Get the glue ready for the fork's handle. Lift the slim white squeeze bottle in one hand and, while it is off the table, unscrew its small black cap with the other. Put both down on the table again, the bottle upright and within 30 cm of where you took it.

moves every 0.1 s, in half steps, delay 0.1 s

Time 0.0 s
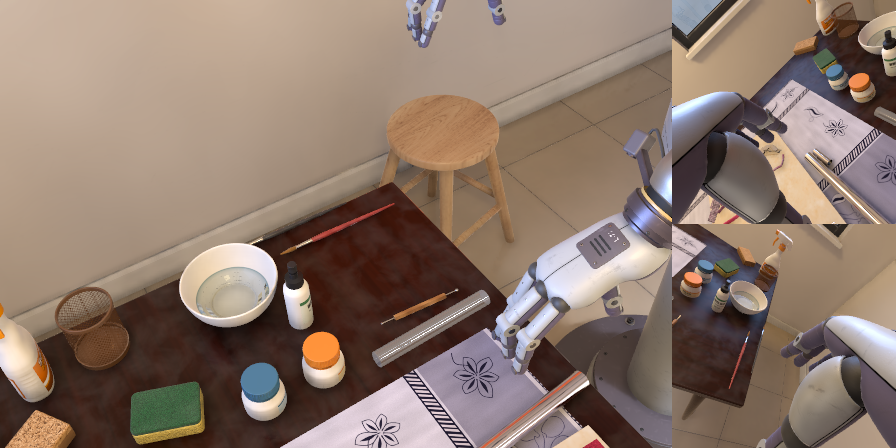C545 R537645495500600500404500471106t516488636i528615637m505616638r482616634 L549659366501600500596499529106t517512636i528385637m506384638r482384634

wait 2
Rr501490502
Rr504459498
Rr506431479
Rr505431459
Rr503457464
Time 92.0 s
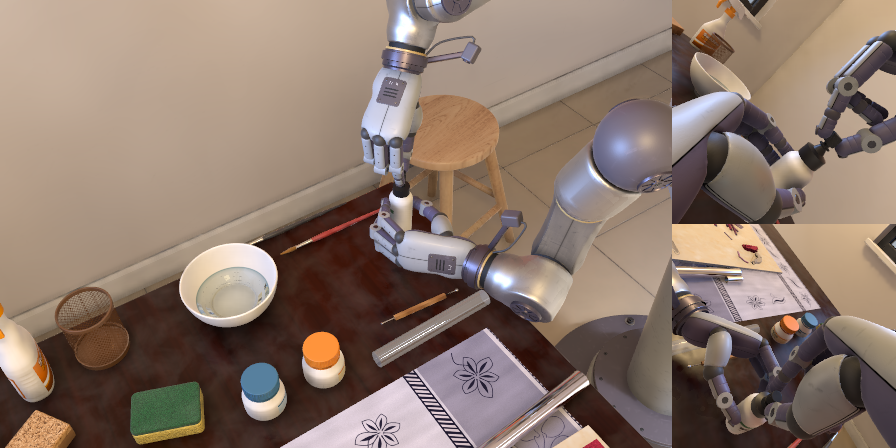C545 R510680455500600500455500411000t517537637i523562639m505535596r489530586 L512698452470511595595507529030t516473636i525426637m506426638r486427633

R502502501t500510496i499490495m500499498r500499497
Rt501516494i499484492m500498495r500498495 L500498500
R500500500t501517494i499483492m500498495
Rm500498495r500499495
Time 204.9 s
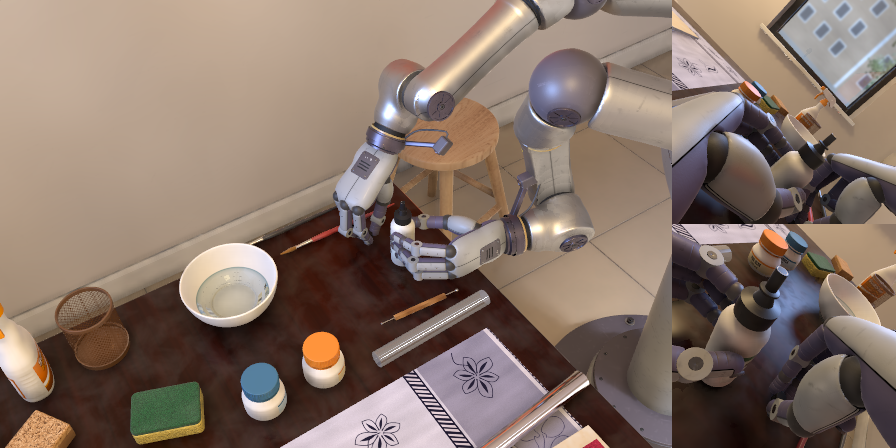C545 R498717460500600500429500429004t517540637i523561638m505559637r489528571 L513706446410510543543509590030t516472636i525425637m506426638r486428633

R500506500 L500504500i501514496r498503499
R500506500 L500504500i501514496r498503499
R500504500 L500504500i501514496r498503499
R500504500 L500504500i501514496r498503499
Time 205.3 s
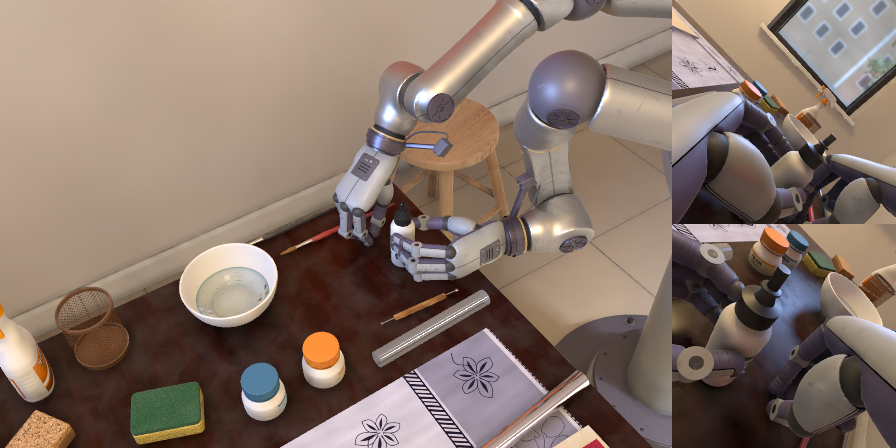C545 R498718460500600500429500429004t517540637i523561638m505559637r489528571 L513707446410510543543509590030t516472636i525425637m505426638r486428633

R500504500 Li501514496r498503500
R500504500 L500502500i501514496r498502500
R500504500 L500504500i501514496r498503500
R500504500 Li501514496r498504499
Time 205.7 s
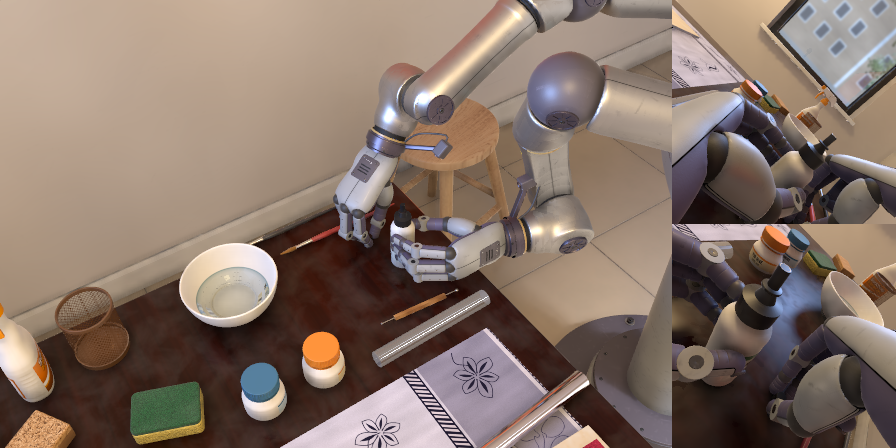C545 R498719460500600500429500429004t517540637i523561638m505559637r489528571 L513707446410510543543509590030t516472636i525425637m505426638r486427634

R500500500 L500500500t502470490i501514496r498504499
Li501514496r498504499
Li501514496r498503499
Li501514496r498503499
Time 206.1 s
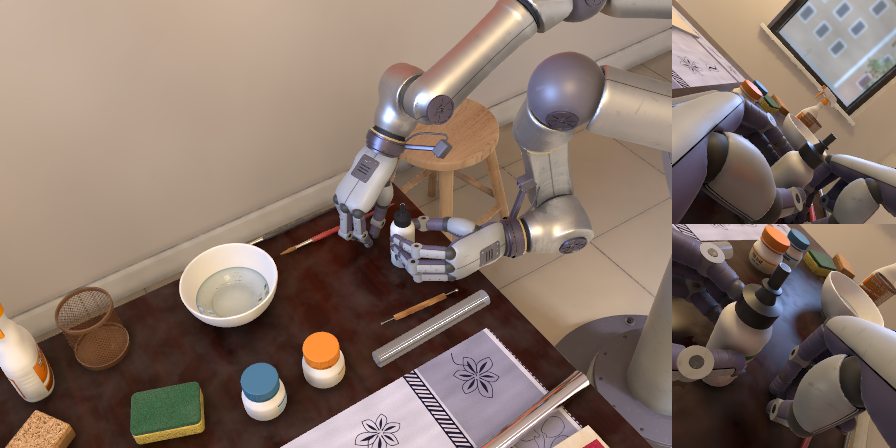C545 R498719460500600500429500429004t517540637i523561638m506559637r489528571 L513707446410510543543509590030t517472636i525425637m505426638r486428633

Li501514496r498503499
Li501514496r498503499
Ri500495499m500495498 Lt501477493i500510497m500510496r499502500
Lt500492498i500504499m500503498r500501500
R500502500 Lt500501500i500499500m500499500r500499500
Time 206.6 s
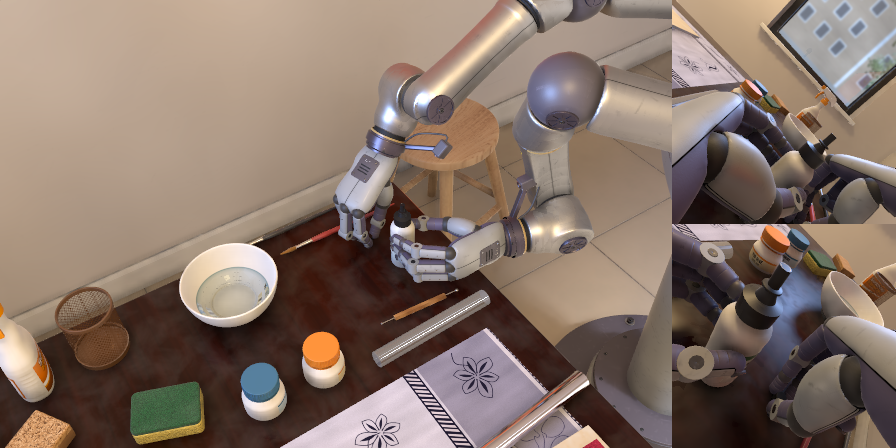C545 R498719460500600500429500429004t517540637i523562638m505559638r489528571 L513708446410510543543509590031t517472636i525424637m506426638r486428633

Lt500501500i500499500m500499500r500499500
Lt500501500i500498500m500498500r500498500
R500500500 Lt500501500i500498500m500498500r500497500
Lt500506500i501494500m500494500r499492500
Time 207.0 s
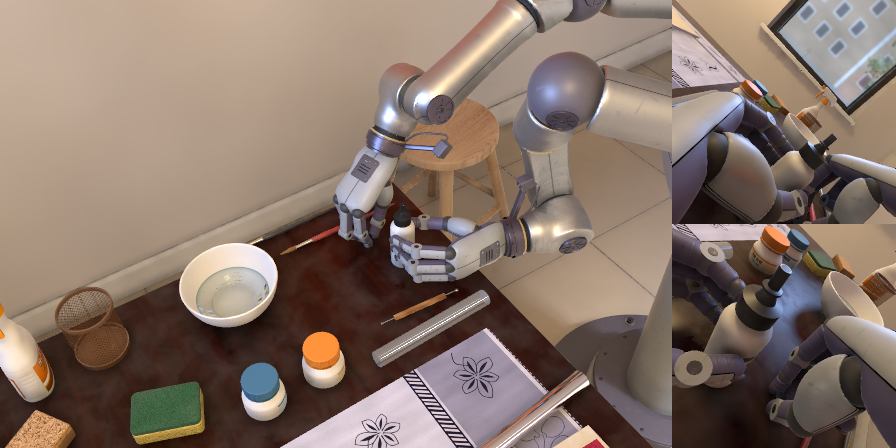C545 R498719460500600500429500429003t517540637i523561638m505559638r489528571 L513708446410510543543509590036t517475637i525422638m506423638r486426634

Lt500512500i501489500m500489500r499487500
Lt500509500i501491500
Li500496500r499493500
hold
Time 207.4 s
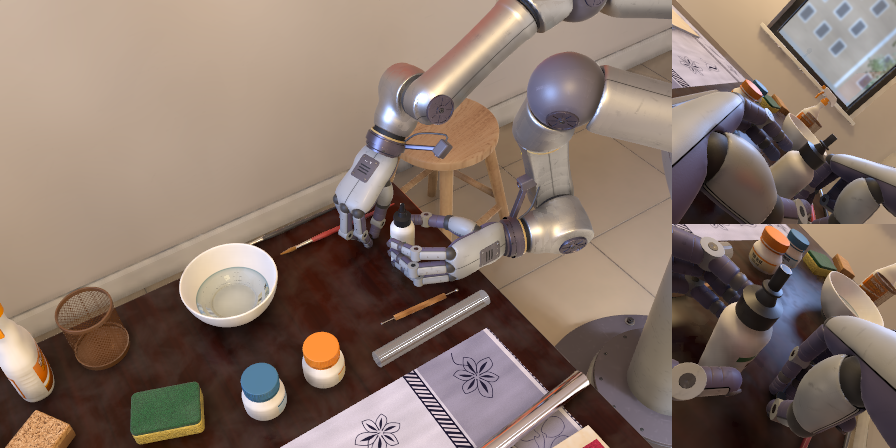C545 R498719460500600500429500429004t517540637i523562638m506559638r489528571 L513708446410510543543509590056t517485637i526412638m505413638r485414634

Rt500506498i500497498m500497498 Lt500502500i500498500m500497500r500496500
Rt500501500i500499500m500499500 Lt500505500i501494500m500494500r499493500
Rt500499500i500501500m500501500
Rt500499500i500501500m500502500
Rt500498500i500502500m500502500 Lr500499500
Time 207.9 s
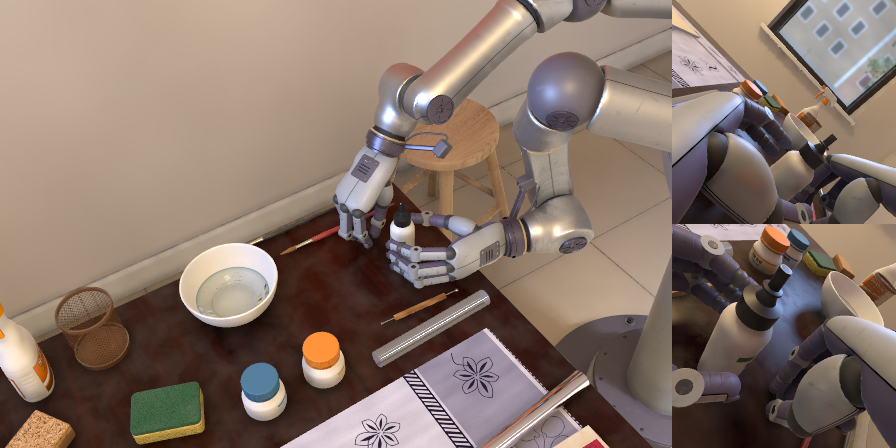C545 R498719460500600500429500429006t517539637i523562638m506559638r489528571 L513708446410510543543509590065t517489637i526408638m506408638r484407634

Rt500498500i500503500m500503500
Rt500492500i501509500m500510500r500500505
Rt500491500i501511499m500511500r500501510
Rt500493500i501511499m500508500r500501510
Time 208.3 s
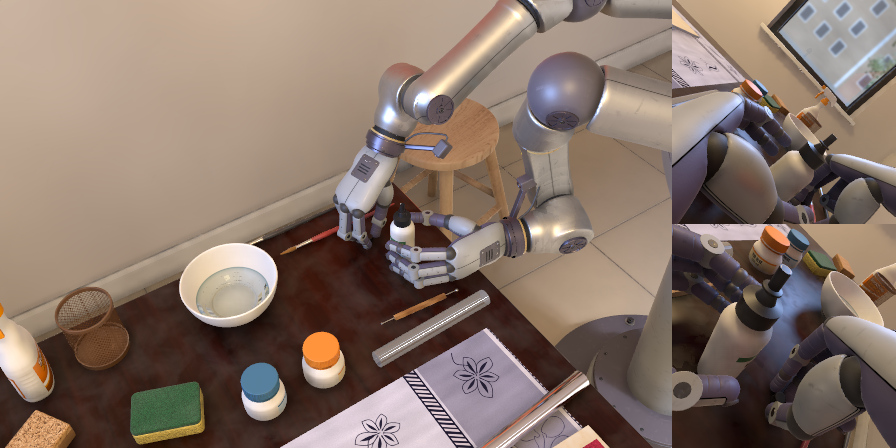C545 R498719460500600500429500429013t517536637i524566638m505564638r489528572 L513708446410510543543509590067t517490637i526407638m506407638r484406634

Rt500498500i500504500r500502510
R500498500t500499500i500501500m500503500r500502508 L503498500t500502500i500498500m500498500r500498500
R500492500 L508496496
R500482500t500496500i500502500m500505500r500501504 L516492492t500504500i500497500m500497500r500497500
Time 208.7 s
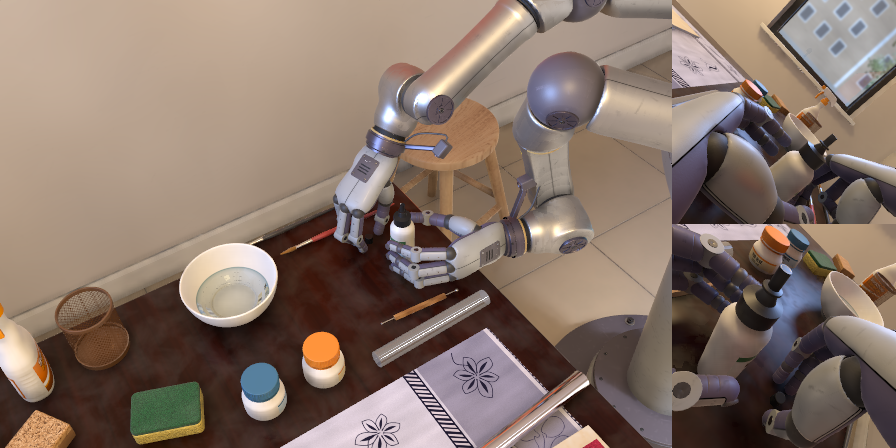C545 R498719460500600500429500429028t517529637i525575638m505572638r489530584 L513707446410510543543509590068t517491637i526406638m506406638r484405634

R500470500 L527486487498500496500i500497500m500497500r500497500
R500460500t500496500i500503500m500504500 L532480484498500493500t500503500m500497500
R502448504t500497500i500503500m500503500 L536472482496500492500t500503500i500497500m500497500r500497500
R505444511t500497500i500504500m500503500 L537466483494500488500
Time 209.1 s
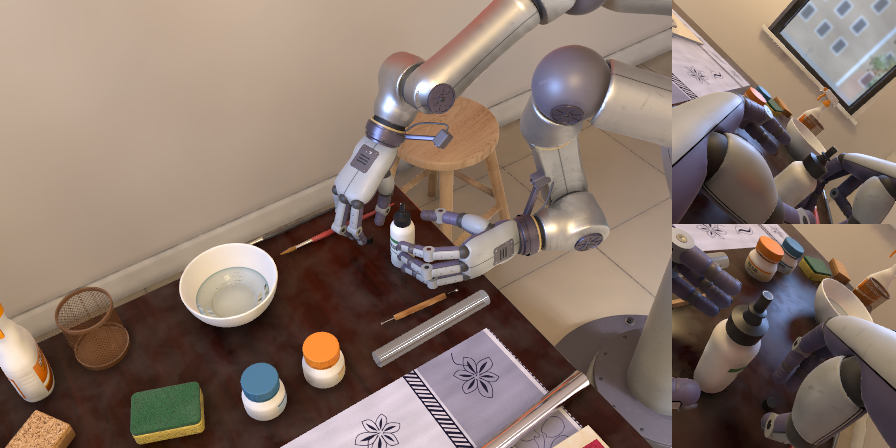C545 R498713460500600500429500429035t517526637i525577638m506577638r489531588 L519705443410513543544509590075t517494637i527403638m505403638r484402634

R509438519t500496500i500504500m500504500 L537458483492500484500
R512438524 L535452483491500481500m500499500
R515442531t500495500i500504500m500505500 L531450485490500480500
R517450535m500503500 L525452489490500480500
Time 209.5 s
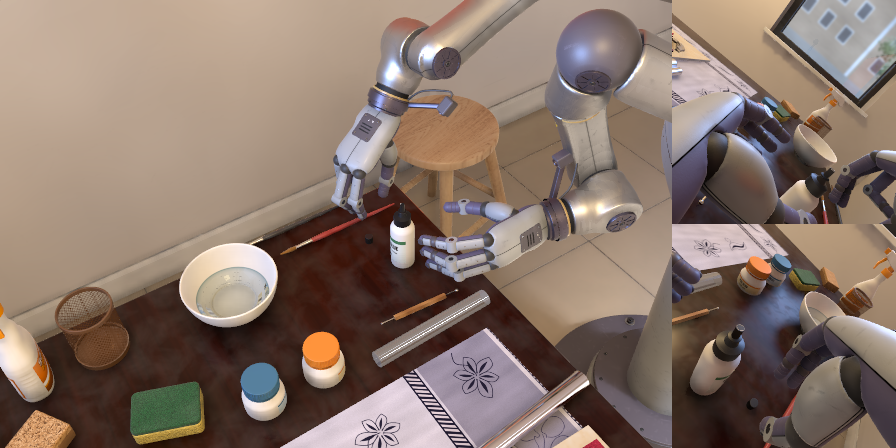C545 R500699464500600500429500429043t516522637i525582638m505582638r489531588 L527696439413525542545509589079t517496637i527401638m506401638r484400634

R517456535t500495500i500505500m500505500 L521458491490500483500
R514466528t500497500i500503500m500502500 L516466492493500485500
R511476523t500495500i500505500m500505500 L509476494494500488500
R506486512 L504486498496500492500
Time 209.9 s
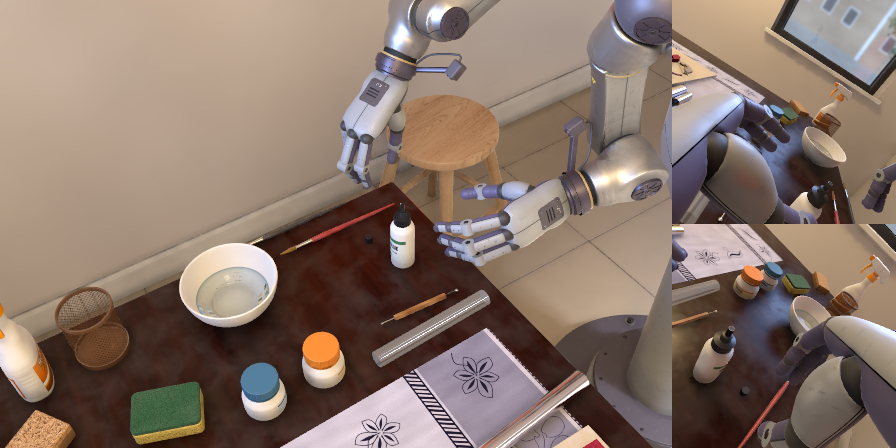C545 R503690471500600500429500429053t516517637i526586638m506586638r489531588 L532687437417539539546508589079t517496637i527401638m506400638r484400634

hold
R500498500 L501498498
hold
L500500500
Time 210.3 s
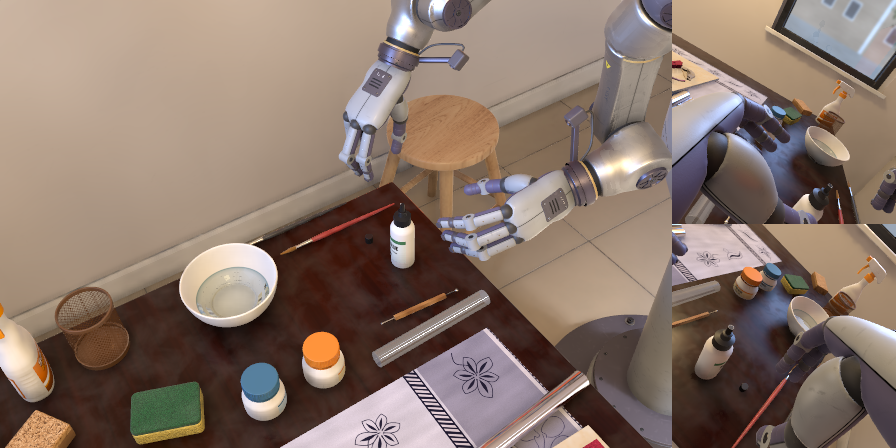C545 R504688473500600500429500429059t516514637i526589638m506590638r489531588 L533686437418543539546508588079t517496637i527401638m506400638r484400634

hold
hold
hold
hold
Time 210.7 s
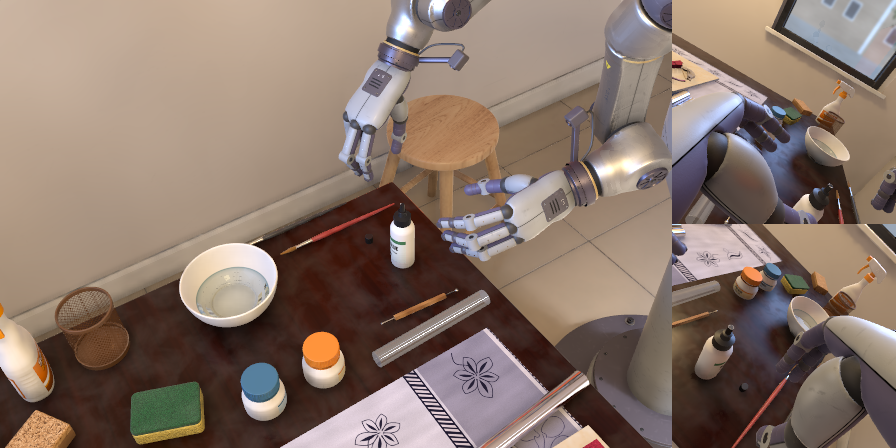C545 R504688473500600500429500429060t516514637i526589638m505590638r489531588 L533686437418543539546508588079t517496637i527401638m505400638r484400634

hold
hold
hold
hold
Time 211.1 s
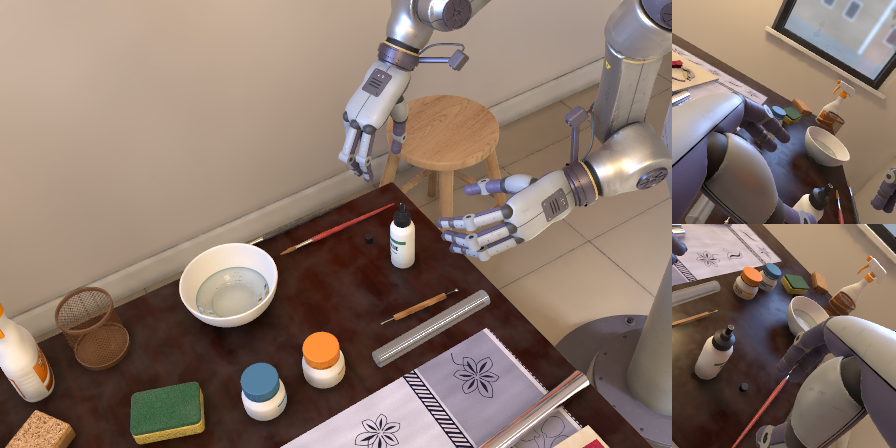C545 R504688472500600500429500429060t516514637i526589638m505590638r489531588 L533686437418543539546508588079t517496637i527401638m506400638r484400634

done
